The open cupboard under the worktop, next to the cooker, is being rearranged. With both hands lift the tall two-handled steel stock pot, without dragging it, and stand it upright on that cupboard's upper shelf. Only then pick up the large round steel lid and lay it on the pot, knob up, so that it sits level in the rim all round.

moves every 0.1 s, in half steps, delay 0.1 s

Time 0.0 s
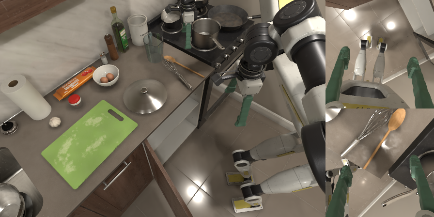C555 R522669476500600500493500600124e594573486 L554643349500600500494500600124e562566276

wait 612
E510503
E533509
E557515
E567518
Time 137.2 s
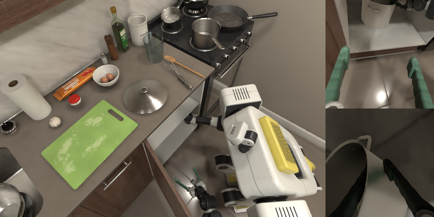C555 R457868488416542535553553566016e596827439 L519834350457550575587500550124e600823238

R512486477506510503500
R533488470501522506500
R545490461498530508500
R548490459497534511500
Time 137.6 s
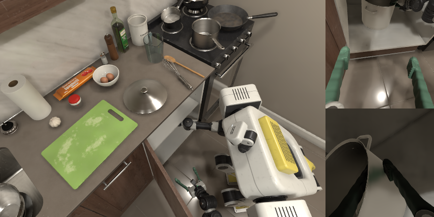C555 R462867483423543547564546562015e597828430 L519835350457550575587500550124e600823238

R548490455496534514500
R546490451496534514500e499498416
R539492451498534513500e494496441
R534496458496528514500e494496460
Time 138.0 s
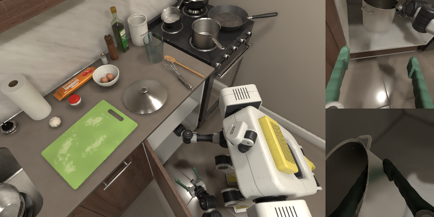C555 R475867473440543568579546540015e595829406 L519835350457550575587500550124e600823238

R524504477494516517500e512498484
R517512497491504521500
R514514508490498526500
R513512507486496528500
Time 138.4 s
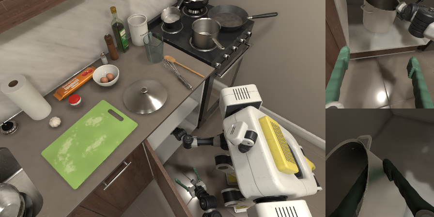C555 R479868471441542569577554532015e599829406 L519834350457550575587500550124e600823238

R505510504489484522500
R496508500494472515500
R493508499497464511500
R495508498498464508500
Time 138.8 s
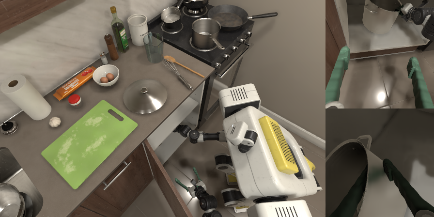C555 R480869472429541557568561541015e608828414 L519834350457550575587500550124e600823238

R497506499498464505500
R497506499498464505500
R497504499498464505500
R498504497498464505500
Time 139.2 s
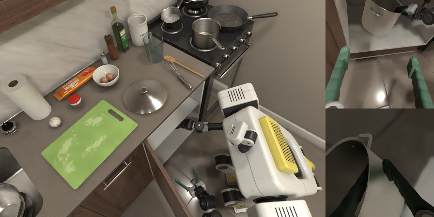C555 R478869473415540536553561559013e618824433 L519834350457550575587500550124e600823238

R499502489507474501500
R497500483516484496500
R498502485511492496500
hold
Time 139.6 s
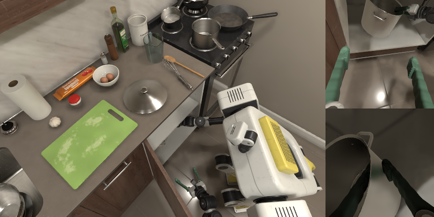C555 R477868471412539526544552573011e621821445 L519834350457550575587500550124e600823238

hold
hold
hold
hold
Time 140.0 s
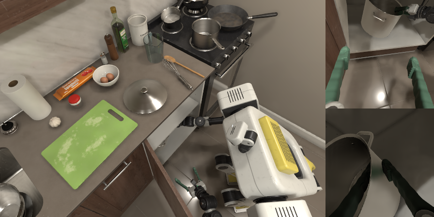C555 R477868471412540525544551574010e621821445 L519834350457550575587500550124e600823238

R501506497496500505540
R501506497496500505540
R501506497495498503540
R502508499495498503540
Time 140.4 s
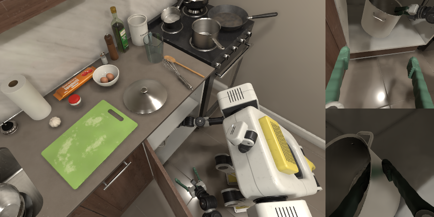C555 R477868470412540525544552573020e621821445 L519834350457550575587500550124e600823238

R505506502497500504540
R505508502499500503540
R505508502501498502540
R506510503501498502530
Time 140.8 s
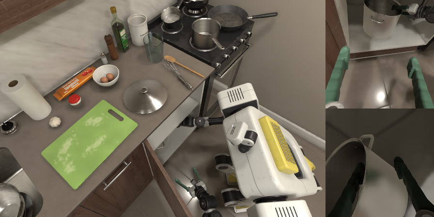C555 R477868470412540525545553572077e620821445 L519834350457550575587500550124e600823238

hold
hold
hold
hold
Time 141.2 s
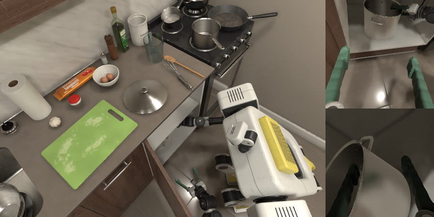C555 R477868470412540525544554572092e621821445 L519834350457550575587500550124e600823238

hold
hold
hold
hold
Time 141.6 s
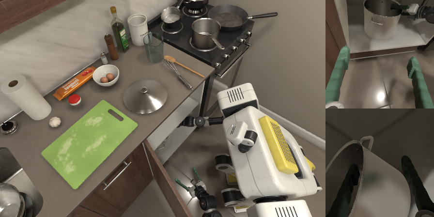C555 R477868470412540525544554572092e621821445 L519834350457550575587500550124e600823238

hold
hold
hold
hold
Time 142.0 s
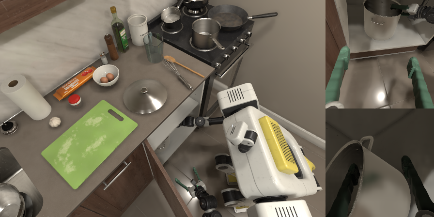C555 R477868470412540525544554572092e621821445 L519834350457550575587500550124e600823238

hold
hold
hold
L500494504495508512460
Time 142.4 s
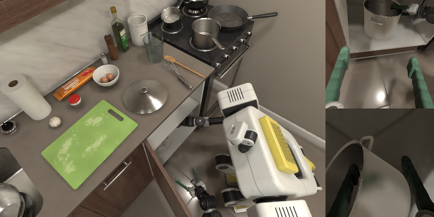C555 R477868470412540525544554572092e621821445 L519834350457550575587500550124e600823238

L503488510490516524460
L504484511490518526460
L503486510490518526460
L503486510491518528460
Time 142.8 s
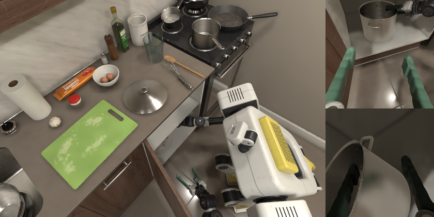C555 R477868470412540525544554572092e621821445 L520832352457548577590518539095e599823238

L504486511491518528468
L504488511489518529500
L501488511489518529500
L500488512491516528500
